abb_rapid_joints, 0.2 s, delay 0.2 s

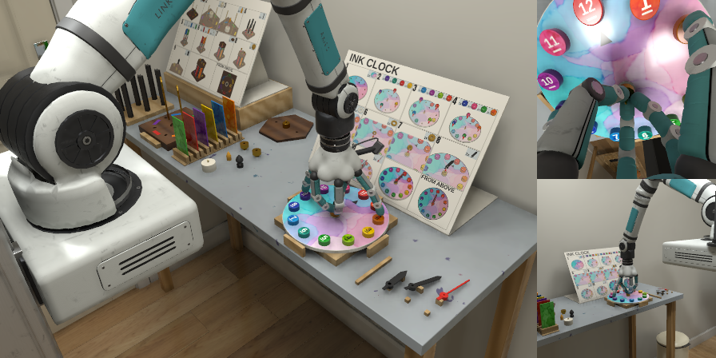R joints -7 50 105 0 25 168, 560 60 52, 0 0 -100, -95 -31 0, 3, tips 0 -8 143, 90 -29 145, 9 8 145, -4 7 144, -90 -29 145. Torso joints 812. Base. Camera -62 -584 721, 48 68 -55, 79 -61 -7
MoveAbsJ [-6.8,50.4,104.6,0.0,25.0,168.5], vmax, fine, tool0;
g_MoveTo 3.5;
Set_thumb [0.0,-8.5,143.3];
Set_index [89.5,-29.4,145.1];
Set_middle [9.1,8.3,145.2];
Set_ring [-4.2,7.2,143.7];
Set_little [-89.5,-29.1,145.2];
Set_torso [812.3];
Set_base [0.0,0.0,0.0];

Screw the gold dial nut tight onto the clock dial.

MoveAbsJ [-6.7,50.6,104.6,0.1,24.9,168.3], vmax, fine, tool0;
g_MoveTo 10.5;
Set_thumb [0.0,-13.8,143.6];
Set_index [90.9,-29.9,144.7];
Set_middle [11.8,13.1,145.1];
Set_ring [-8.9,11.5,143.9];
Set_little [-91.0,-29.6,144.7];
Set_base [0.1,0.0,0.0];
